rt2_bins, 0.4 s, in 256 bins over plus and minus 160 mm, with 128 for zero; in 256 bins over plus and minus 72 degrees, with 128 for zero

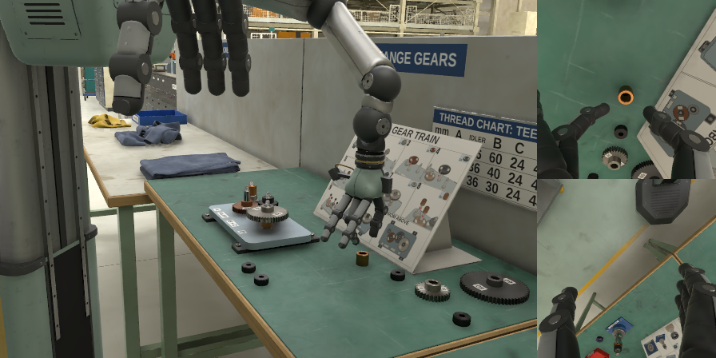R 375 -397 422, 0 0 -100, 0 100 0, 126, tips 0 -75 145, 23 74 147, 0 74 147, -23 74 147. L 462 287 70, 0 1 -100, 51 86 1, 43, tips 0 31 144, 23 -102 129, 0 -30 147, -23 -103 129. Base. Camera 553 -763 450, -27 93 -25, 96 28 2

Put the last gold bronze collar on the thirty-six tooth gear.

0 128 128 128 128 128 128 0 128 128 128 128 128 128 128 128 128 128 128 128 127 128 122 128 128 128 168 128 128 128 128 128 128 128 128 128 128 128 128 128 128 128
